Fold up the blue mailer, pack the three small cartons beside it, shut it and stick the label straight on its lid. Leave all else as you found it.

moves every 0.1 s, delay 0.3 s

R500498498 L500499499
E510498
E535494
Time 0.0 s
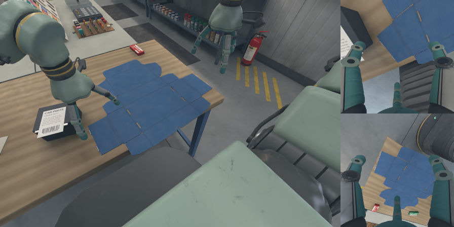C552 R538565370500600500417500444142t500418647i571541647m429541647e586488320 L436585322500600500583500556142t500582647i571459647m429459647e388525270 E466552

E568488
E598483
E612480
E604481
R499499499 E577486
hold
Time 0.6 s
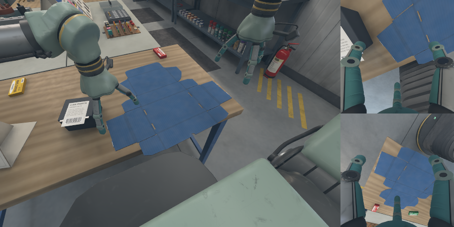C550 R565565358500600500407500462142t500418647i571541647m429541647e601489300 L455586332500600500593500538142t500582647i571459647m429459647e398525291 E478550

hold
hold
hold
hold
hold
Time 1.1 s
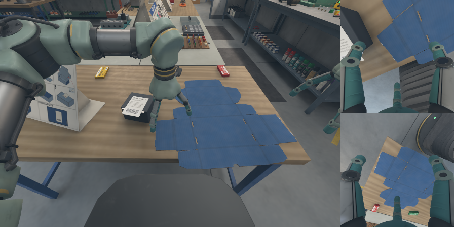C546 R606566324500600500400500500142t500418647i571541647m429541647e618490256 L494587340500600500600500501142t500582647i571459647m429459647e426526324 E500546

hold
B498497500
B494488499
B487476498
B481463497
B475453496
B471445495
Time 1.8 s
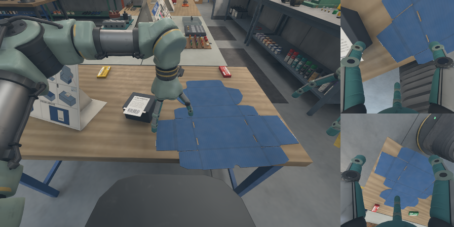C546 R607566323500600500400500500142t500418647i571541647m429541647e620490254 L496587340500600500600500500142t500582647i571459647m429459647e428526323 E500546

B469441495
B469440495
B469442496
B471446496
B475453496
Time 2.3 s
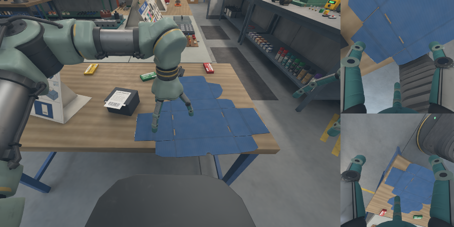C546 R607566323500600500400500500142t500418647i571541647m429541647e618490255 L495587340500600500600500500142t500582647i571459647m429459647e427526324 E500546

B481463496
R497498500 B487475498
B494487499
hold
L496499500
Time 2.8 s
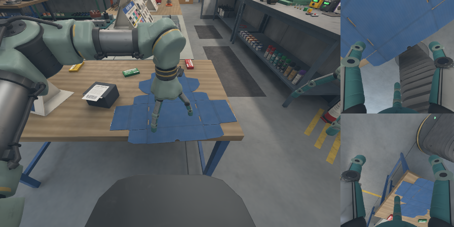C546 R606566323500600500400500500142t500418647i571541647m429541647e618490255 L495587341499600500600501500142t500582647i571459647m429459647e427526324 E500546

hold
hold
hold
hold
hold
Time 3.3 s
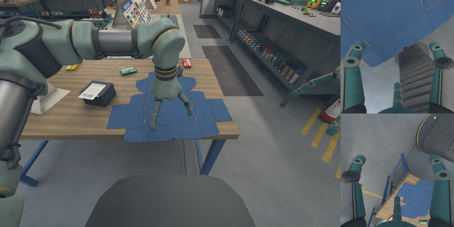C546 R606566323500600500400500500142t500418647i571541647m429541647e618490255 L495587341500600500600500500142t500582647i571459647m429459647e427526324 E500546

hold
hold
hold
hold
hold
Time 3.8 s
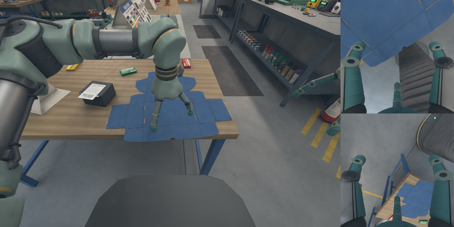C546 R607566323500600500400500500142t500418647i571541647m429541647e618490255 L495587340500600500600500500142t500582647i571459647m429459647e426526324 E500546

hold
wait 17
Re504505503
Re508511503
Rt500502500i499499500m501499500e513516503 Lt500498500i498501500m502501500
R496497497502498504500t500510500i492495500m508495500 L497499499500498500500t500490500i491505500m509505500
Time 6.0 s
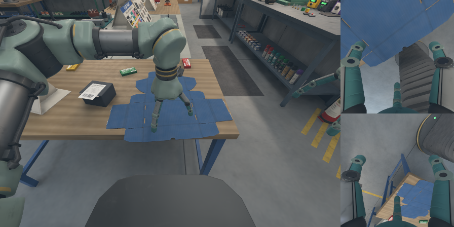C546 R607566323500600500400500500142t500418647i571541647m429541647e618490255 L495587340500600500600500500142t500582647i571459647m429459647e427526324 E500546

R492496493504496511500t500512500i490494500m510494500 L494499499501495499500t500488500i490506500m510506500
R485493487507492522500t500511500i491495500m509495500 L489499500501489499500t500489500i490506500m510506500
R478490480511488534500t500507499i491495499m509495499e542559465 L484499500502483498500t500493500i491505500m509505500
R471486478514483542500t500506500i491495500m509495500e547578463 L480499501502478498500t500494500i490506500m510506500
R466483478517479546500t500505500i491495500m509495500 L478499501502476498500t500495500i490506500m510506500
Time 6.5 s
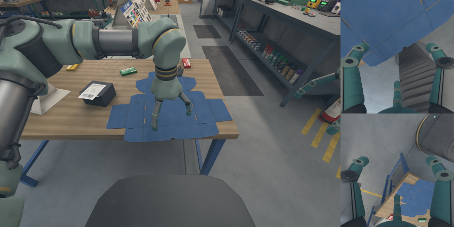C546 R606566322497600501400497499131t500427647i564537647m436537647e623495253 L495587340500600500600500502130t500573647i563463647m437463647e426526324 E500546

R461479482520475546500t500506500i490494500m510494500 L476500501502474498500t500494500i490505500m510505500
R457476485521472545500t500507500i490494500m510494500e525592497 L475500502502474498500t500493500i490506500m510506500
R454471486523469543500t500508500i490494500m510494500e516582507 L475500501502474498500t500492500i490506500m510506500
R455467485525468541500t500508500i491495500m509495500 L475500501503474498500t500492500i492505500m508505500
R456464484527466539500t500508500i496498500m504498500 L476500501503474498500t500492500i496502500m504502500
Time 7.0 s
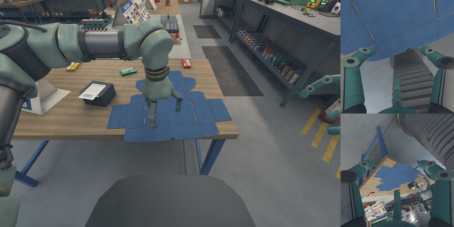C546 R595561316447584512416451474104t500437647i551529647m449529647e639523241 L488587341502600503596497528102t500563647i549472647m451472647e418528323 E500546

R458461482528466537500t500508500i496498500m504498500 L476501500503474497500t500491500i497501500m503501500
R460460480529464536500t500508500i498499500m502499500 L476501500502474497500t500492500
R463458478529463534500t500502500i494496499m506496499 L476501500502474497500t500498500i494504499m506504499
R465457475530462533500t500501500i499500500m501500500 L476501500502474497500t500499500i500501500m500501500
R468456474530462532500t500505499i495497499m505497499 L476501500502474497500t500495499i495503499m505503499
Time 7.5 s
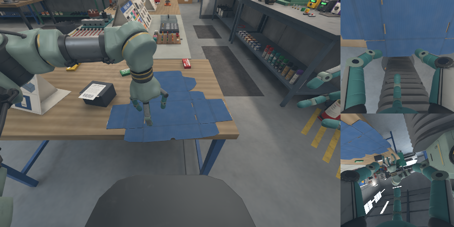C546 R577548311409541501470436430079t500449647i540523647m460523647e643552247 L479588342503600507581493558078t500550647i539477647m461477647e409531320 E500546

R471456471531461531500t500513498i487493497m513493497 L476501500502474496500t500499500i502499500m498499500
R474457469531461529500t500502500i502501500m498501500 L476501499502474496500t500498500
R478459467531460528500 L477501498502474496500
R480461466530459527500 L477501498502474496500
R477467475525465521500 L477501498503474496500
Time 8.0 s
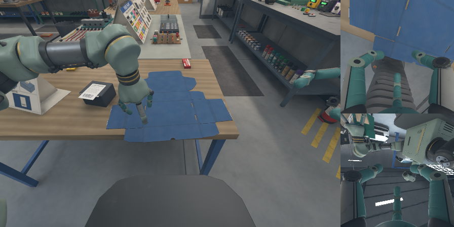C546 R564531301407506463533469411063t500458646i533519646m467519646e632575273 L470589342504599511556488582068t500544646i535480646m465480646e400534316 E500546

R471476488519474512500 L477501497503474496500
R459489510508489499500 L476501497503474496500
R447502530499504486500 L477501496502474496500
R440514547492517477500 L478501497502474495500
R438524557489524471500e491482512 L478501496502474495500
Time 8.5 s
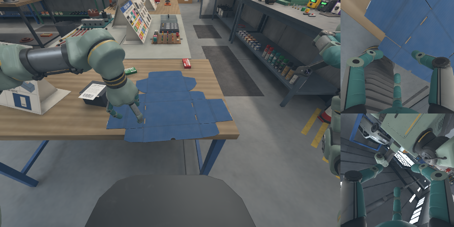C546 R558518290432501426573514433072t500456647i538522646m462522646e611576302 L463589342505599515527484595071t500544647i538478646m462478646e392537312 E500546

R442533563488528469500 L478500496503474495500
R447540566489530468500 L478500495503474495500
R454547568490532467500 L478500495503474495500
R461551568491533467500 L478501494503475495500
R471556569492533467500 L478500494503475495500
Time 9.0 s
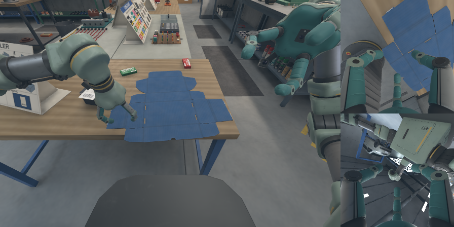C546 R535523306427515434566493425072t500456647i538522646m462522646e604569310 L454590341505598521489480597072t500544647i538478646m462478646e385540306 E500546

R481559569494534467500 L478500494503475495500
R492562570496534467500 L479500494503474494500
R500564569497535467500 L479500493503474494500
R511563569499535467500 L479500493503474494500
R522561567500535468500 L479500492503475494500
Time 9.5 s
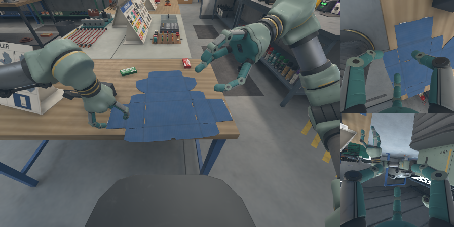C546 R520543332418542462523463410072t500456647i538522646m462522646e603562313 L445591340504596526456478587072t500544647i538478646m462478646e378543300 E500546

R534558565503534468500 L480500492503475494500
R543556563504534468500 L480500493504475494500
R552551560506533468500 L486503497503478494500
R559545557508533469500 L493506503503482495500
R567538554510532469500 L504511511502488497500
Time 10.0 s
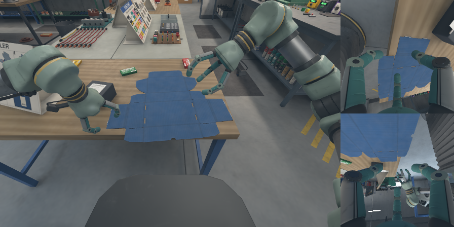C546 R524567359433574494467463413072t500456647i538522646m462522646e602556314 L437591338502595531428480566072t500544647i538478646m462478646e372546293 E500546

R574531551511531470500e499492502 L513516519
R566530551511527472500 L520520524
R551531552509523476500 L524521527500499500500
R520536555507516483500 L525521528
R491540557505510489500 L525521527
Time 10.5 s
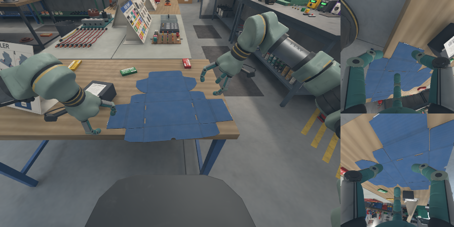C546 R546585382472593523425493434072t500456647i538522646m462522646e602551314 L435594340500594534414483548072t500544647i538478646m462478646e371550293 E500546

R474539551 L521519524
R470533541 L517515518
R478522526 L511508511
R488512513501501500500 L506503505
L503500501
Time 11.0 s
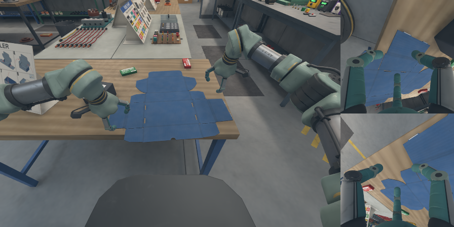C546 R556597401498594533414515451072t500456647i538522646m462522646e588553321 L443602349500594534413483547072t500544647i538478646m462478646e380555302 E500546

hold
hold
hold
hold
hold
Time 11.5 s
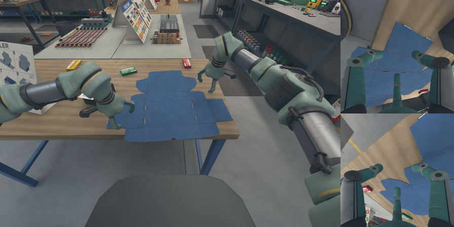C546 R549605410500594534414517453072t500456647i538522646m462522646e577555325 L446605353500594534413483547072t500544647i538478646m462478646e383556305 E500546

L501498498
R501497497 L501497498
hold
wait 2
R500500498 L500499499
R501506498 L501505499
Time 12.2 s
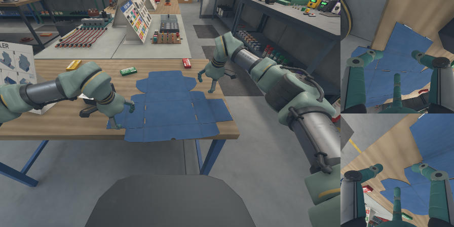C546 R549605410500594534414517453072t500456647i538522646m462522646e577555325 L446605353500594534413483547072t500544647i538478646m462478646e383556305 E500546

R501513497 L501513499
R502520498 L501520499
R501523498 L501523500
R500520497 L502520501
R498514495 L503514502
R497507493 L504508503
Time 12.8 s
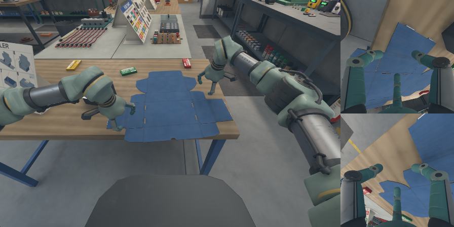C546 R549609410500594534414517453072t500456647i538522646m462522646e578557325 L447609353500594534413483547072t500544647i538478646m462478646e383558305 E500546

R496503492 L504503503
R497501488 L504502498
R497501483 L503501492i501498501
R499500475 L501501482i501497501
R500500467i503502501 L500501473
